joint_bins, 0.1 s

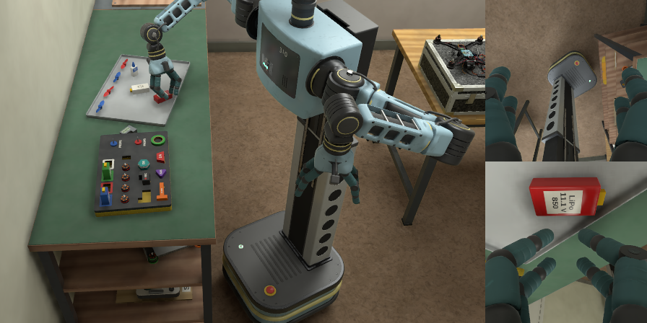R joints 92 102 -121 106 -75 65 -13, 293 -425 906, -6 37 -93, -99 -17 0, 24, tips 19 -20 132, 19 20 131, -19 20 131, -19 -20 132. L joints 98 118 -68 135 -71 113 -17, 234 421 1174, 0 0 -100, 80 -60 0, 112, tips 19 66 131, 19 -66 131, -19 -66 131, -19 66 131. Torso joints 785. Base. Camera 821 1028 2046, -36 -62 -70, -88 48 3

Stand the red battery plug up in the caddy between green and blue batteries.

127 124 125 124 132 125 125 55 128 128 128 128 128 128 128 128 128 128 128 128 128 128 128 128 128 128 128 255 128 128 128 128 128 128 128 128 128 128 128 128 128 128 128 128
